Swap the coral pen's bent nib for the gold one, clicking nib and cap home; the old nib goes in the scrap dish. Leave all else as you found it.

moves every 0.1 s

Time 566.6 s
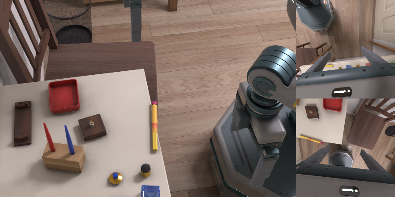C552 R490703468500600500483500599128e513648549 L553705365500600500517500402128e626651325

R501499501 L501499501
B504501501
B515505505
B529509509
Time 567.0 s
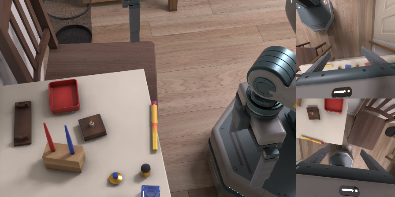C552 R488702465500600500482500598128e511648547 L551704363500600500518500402128e625651323

B540513513
B545514515
B544514514
B537511511
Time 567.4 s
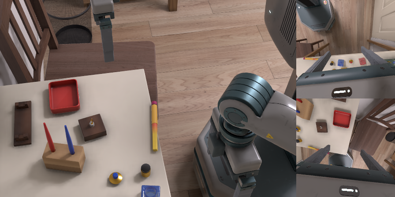C552 R471704449501600500478500598128e492648533 L538706350501600500522500402128e615651314

B524508508
hold
hold
hold
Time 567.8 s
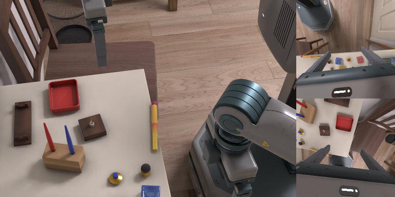C552 R469702446500600500477500597128e486647529 L537705348500600500523500403128e612651311

hold
hold
hold
hold
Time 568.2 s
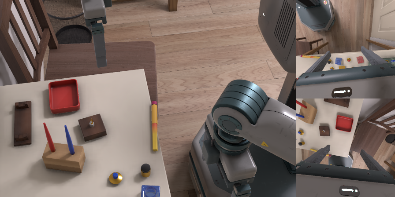C552 R468703446500600500477500597128e486648529 L536705347500600500523500403128e612651311

hold
hold
hold
hold
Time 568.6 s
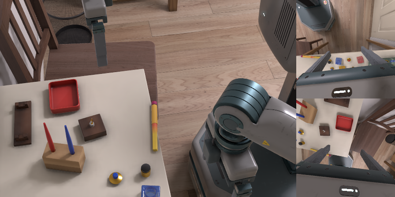C552 R468703446500600500477500597128e486648529 L537705347500600500523500403128e612651311

R501496490495502498460 L498500505500497500460
R501491478490504497460 L495501512500493500460
R500483458481507493460 L488504525500484500460
R499478443474510491460 L480506539500475500460
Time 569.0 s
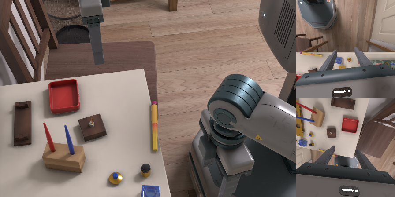C552 R468700437504599487482514597088e486649528 L534706352500600500534500406058e610649312

R499475438472511489460 L471509553500466500463e452465518
R499477442474510489460 L466512563500459500500e442460525
R499482458480507491460 L463513568500456500500e435458532
R500488474487505494479 L463514570500454501500e432462537
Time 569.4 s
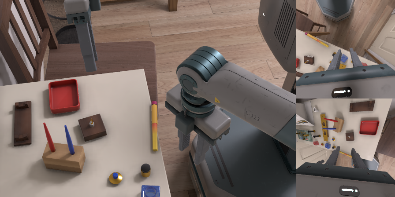C552 R468693419513591460496541591040e485655524 L523710372501600499572499431036e592636319

L463513570500454501500e431465543
R501497496 L463514570500454501500e433469547
R502498500 L465516566501456501500e437476549
L468519560501461501500e443483547
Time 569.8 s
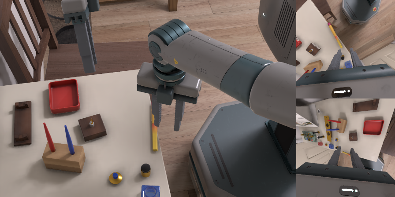C552 R468692417514589457498544590040e484656524 L511716395501600499597499476036e569625335

L476526545501470501500e453494537
L484531531501480501500
L492533516501489501500
L497531507
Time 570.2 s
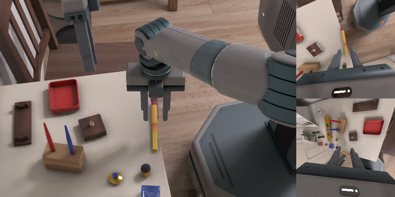C552 R468692417514589456498544590040e484656524 L505726405501600500600499499036e556623346

L500523502
L501514501
hold
hold
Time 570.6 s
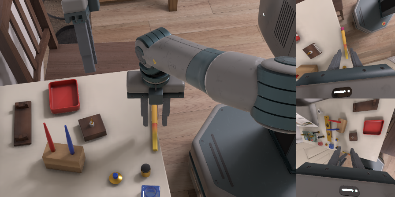C552 R468692417513589456498544590040e484656524 L505731405501600500600499500036e553626346

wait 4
R502498502 L501498501
hold
hold
R501499501
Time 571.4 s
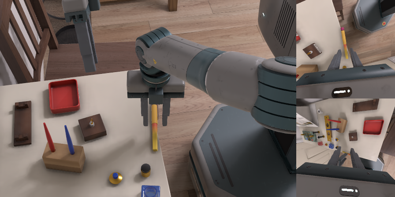C552 R468692417513589456498544590040e484656524 L505731405501600500600499500036e553626346

L501499501
hold
L501500501
L501504501
L501510501
L500519500e490516497
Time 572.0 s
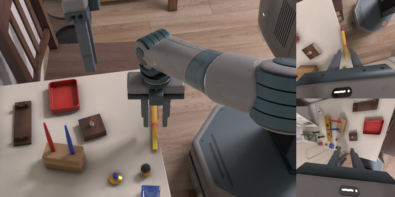C552 R468692417513589456498544590040e484656524 L505733405501600500600499500036e553627346

L500525499500500501500e488525494
L500526499e489526493
L500522500e490520496
L500514501e493512499
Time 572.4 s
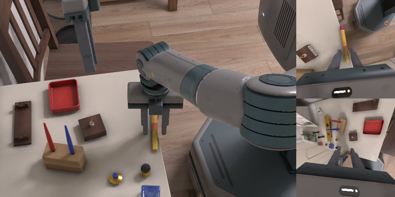C552 R468692417514589457498544590040e484656524 L505741405500600500600500500036e550634344

L501507501e495507500
L501502501
hold
hold
L501499501500500500464
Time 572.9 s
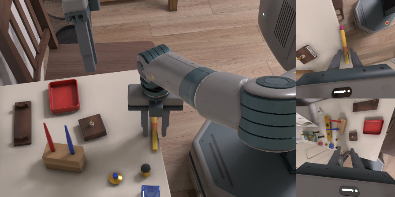C552 R468692417513589457498544590040e484656524 L505743405500600500600500500036e549635344

hold
hold
hold
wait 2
L500497500
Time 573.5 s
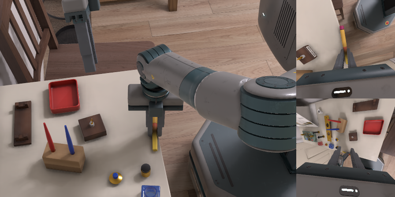C552 R468692417513589457498544590040e484656524 L505743405500600500600500500013e549635344

L498493500
L495483500
L490471499
L486460497501500500500
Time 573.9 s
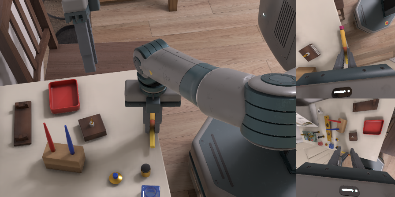C552 R468692417514589457498544590040e484656524 L503737404500600500600500500013e550634344

L484453494504500498500
L483455488512499496500
L485460482522499493500
L487469473532498489500
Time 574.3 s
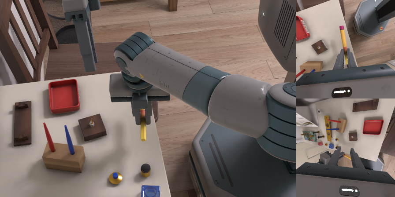C552 R468692418513589456498544590040e484656524 L497722400505599516600494500013e556634338

L489475467539498487500
L490478464543497485500e512558468
L491478464544498485500
L491479467540498486500e493557488
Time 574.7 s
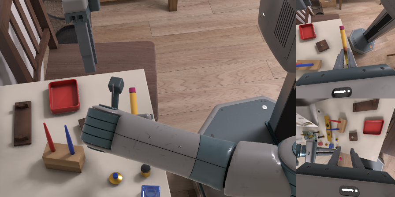C552 R468692417513589457498544590040e484656524 L493714388520578560597478496013e562652326

L493481472534499488500e487555495
L495487480523499491500e489545499
R502498500499500500500 L498492489514499495500e489530501
R509494494497500499500 L500496496506500497500e494518502
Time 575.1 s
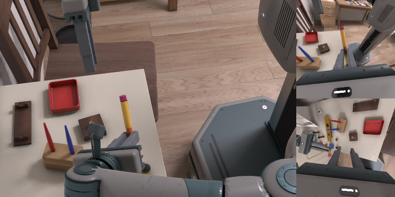C552 R468692417513589456498544590040e484656524 L491710381526557578595470490013e559667324

R518490485494500498500 Le494508503
R531485472490500497500
R541483461487500496500 L501500501500500500500
R542487458487500496500e499509486
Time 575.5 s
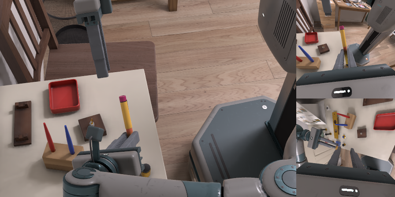C552 R478687407516583447500554584040e484657523 L491710381527556578595469490013e559668325

R538495459488500497500e499510485
R527509466492500498500
R518519472
R511523478 L501499502
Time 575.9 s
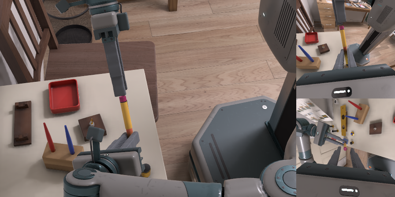C552 R486690395518578440501561579040e484660518 L491710381526556579595470490013e559668324

R508522482
R505515488
R503509494
hold
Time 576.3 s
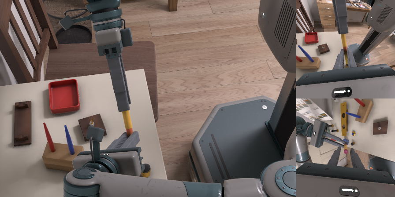C552 R488696391518578440501561579040e484664514 L491710381526556579595470490013e559668324

R501501501
hold
R501499501
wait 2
R501499501499496502486
R501499501498492506500
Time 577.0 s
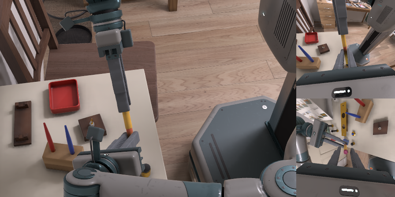C552 R488696390518578440500561579028e484664514 L491710381526556579595470490013e559668324

R501499501496484512500
R501500501494476518500
R501500501492469524500
R501500500491466526500
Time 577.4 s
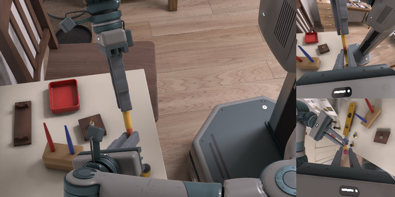C552 R488696390519577440471563572026e484666513 L491710381526556579595470490013e559668324

R501500500491468525500
R501500500492472522500
R501499501494480516500
R501499501497488510474
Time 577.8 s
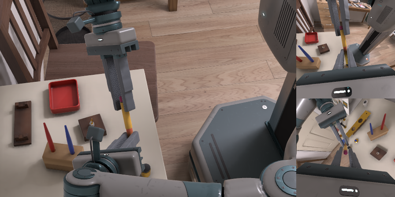C552 R488697390519577439433556550026e483669512 L491710381526556579595470490013e559668324

hold
hold
hold
hold
R501497503
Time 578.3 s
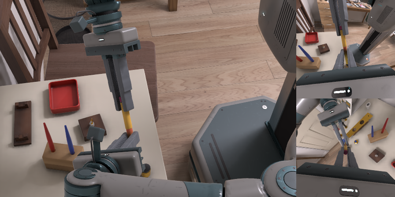C552 R488697390519577439429554546014e484669512 L491710381526556579595470490013e559668324

R500495505
R499489510
R497482515
R494473521
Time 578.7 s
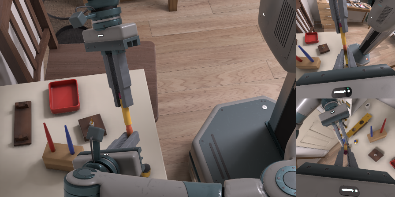C552 R487694392518577439429553546014e483668514 L491710381526556579595470490013e559668324

R493470525
R494471528502503498500
R494477529505508495500e501481516
R495488527510516490500e502480512
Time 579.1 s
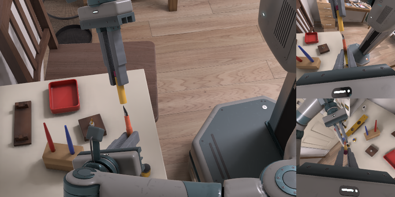C552 R485685401518578440432554549014e483663520 L491710381526556579595469490013e559668324

R496501526514524486500e503479510
R497512525518531483500
R497519525520536482500
R497522525521540482500
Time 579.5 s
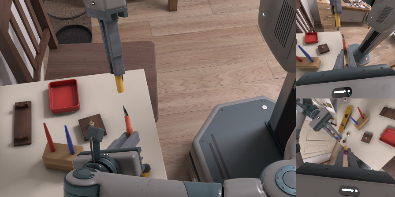C552 R483688409515585450462552577014e484656523 L491710381526556579595469490013e559668324

R497522525521542483500
R497523526520543485500
R498522526520544487500
R498522526519544489500
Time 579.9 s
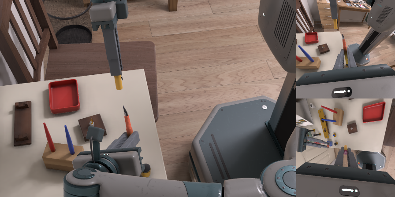C552 R482696417511593464514534593014e486650524 L491710381526556579595470490013e559668324

R498521525519545491500
R497522525518545493500e507481494
R497521525517546494500
R497522525516546496500
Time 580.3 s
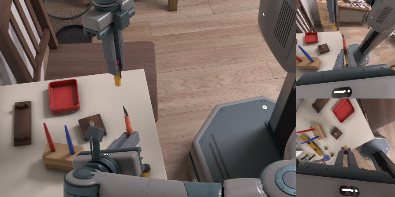C552 R481703425506598481563512577014e488644522 L491710381526556579595470490013e559668324

R498522525515546498500
R498526523514542500500
R499530520512535501500
R499538514508525502500
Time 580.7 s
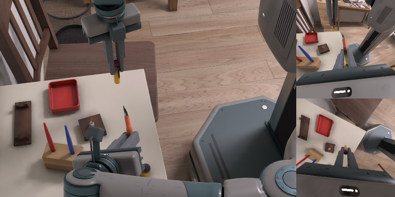C552 R480712432501600496592500539014e489640520 L491710381526556579595470490013e559668324

R500544509505515501500
R500545505502507501500
R501541503
R501530502e495516496
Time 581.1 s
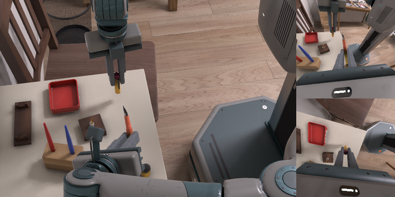C552 R480727434500600500597500526014e488646518 L491710381526556579595470490013e559668324

R501520501e497510497
R501510501
R501505501
hold
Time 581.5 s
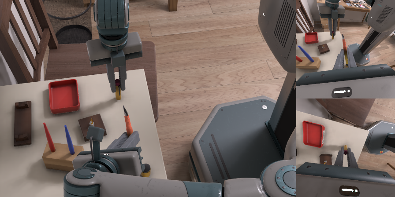C552 R480732434500600500597500526014e487648518 L491710381526556579595470490013e559668324

hold
R500501501500500500516
hold
hold
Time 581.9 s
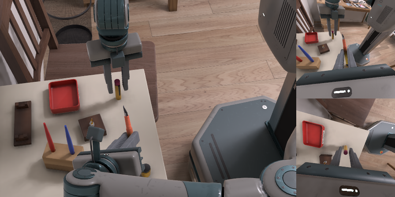C552 R480733434500600500597500526030e487648518 L491710381526556579595470490013e559668324

hold
R501494501
R501488501
R501476501
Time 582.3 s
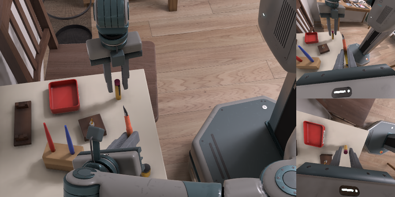C552 R480731434500600500597500526030e487648518 L491710381526556579595470490013e559668324

R501464501
R502454498498498499500
R502449493496495499500
R504449482490488498500
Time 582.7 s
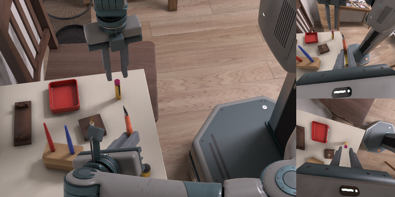C552 R480716433500600497596500529030e489642519 L491710381526556579595470490013e559668324

R506453469483480497500
R509458457477472497500
R509462448472467499500e493519503
R510463444468465502500
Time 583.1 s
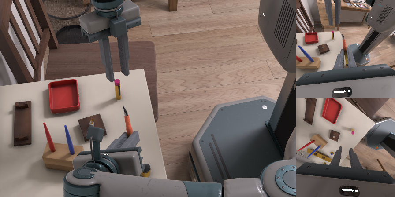C552 R483702418508596473582510557030e488643521 L491710381526556578595470490013e559668324

R510463442466465504500
R511467446468469506500
R510475451472474507500
R509488458478482506500
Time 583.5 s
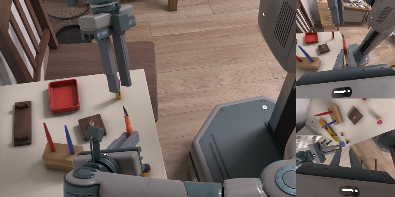C552 R486692400516582445557538573030e485653520 L491710381526556578595470490013e559668324

R509503466486489504500
R508513474492495502500
R507517481
R505515487
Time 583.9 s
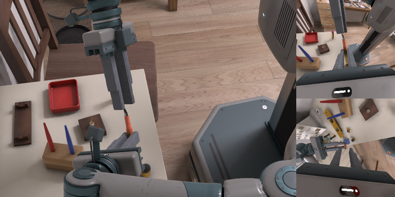C552 R488696391518577439550546573030e484660515 L491710381526556579595470490013e559668324

R504510492
hold
hold
hold
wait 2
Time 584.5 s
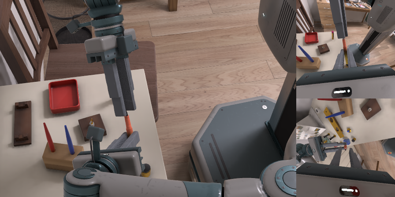C552 R488698389518577439550546573030e484662514 L491710381526556579595470490013e559668324

R501499501500500500488
R501500501
R501501500
R501501499
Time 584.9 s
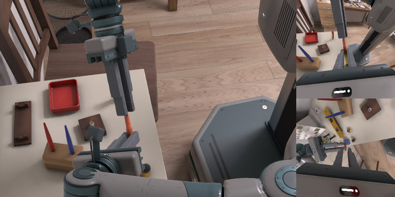C552 R488698389518577439550546573018e484662513 L491710381526556579595470490013e559668324

R501501499
R501500500500499500482
hold
hold
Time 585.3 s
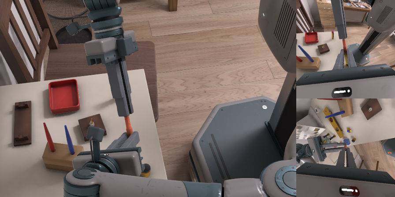C552 R488699388519577439550546573007e484662513 L491710381526556578595469490013e559668324

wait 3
R500498502
R499495505
R498491508
R497485513500501500500
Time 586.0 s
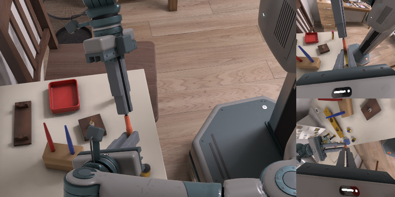C552 R488697389519577439550546574007e484662513 L491710381526556579595470490013e559668324

R495482517
R489485523503505498500
R480492529505509495500
R467505536509516492500e499493520
